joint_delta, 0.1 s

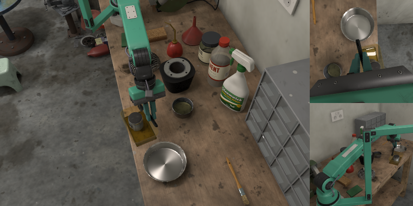R joints 47 66 28 63 -13, 507 -551 1013, 26 -28 -92, -58 -81 9, 10. Camera 834 -989 1841, -34 48 -81, 86 51 -5

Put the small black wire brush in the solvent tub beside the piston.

R499510486506504490
